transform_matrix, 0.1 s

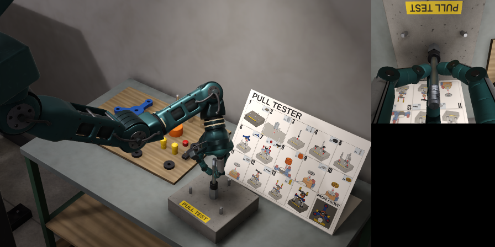R 528 -270 160, 0 -1 -100, 70 71 -1, 6, tips 0 -11 149, 12 7 151, -7 4 149. Base. Camera -562 -813 1271, 68 40 -61, 50 -87 -1
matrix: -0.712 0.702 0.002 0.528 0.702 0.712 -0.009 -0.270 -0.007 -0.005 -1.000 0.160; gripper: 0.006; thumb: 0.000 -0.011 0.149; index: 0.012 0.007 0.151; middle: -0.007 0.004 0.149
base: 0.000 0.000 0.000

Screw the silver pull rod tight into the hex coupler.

matrix: -0.681 0.733 0.001 0.526 0.732 0.681 -0.009 -0.269 -0.007 -0.005 -1.000 0.160; gripper: 0.007; thumb: 0.000 -0.012 0.149; index: 0.012 0.007 0.149; middle: -0.008 0.004 0.150
